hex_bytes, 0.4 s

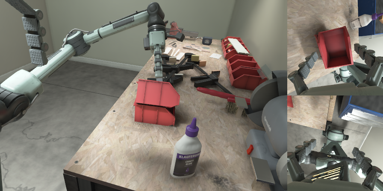R -180 125 241, 0 100 0, -25 0 -97, 116. L 71 286 599, 9 81 -58, -13 -56 -82, 116. Camera 1317, 3 50 87, 100 -6 0

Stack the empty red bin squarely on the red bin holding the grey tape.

8008008008008008000008017FE8CE800800800000
